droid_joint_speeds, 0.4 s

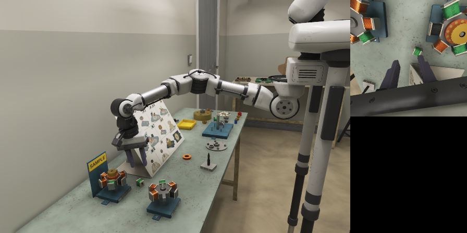R joints -1 106 -107 69 -64 88 -41, 732 337 117, -14 -8 -99, 95 27 -16, 38. Torso joints 614. Base. Camera 295 989 551, 37 -87 -31, -92 -38 -4

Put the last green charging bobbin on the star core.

[0.10, 0.19, -0.15, 0.53, -0.53, -0.37, 2.23, 0.65, 0.000, 0.000, 0.000, 0.000]
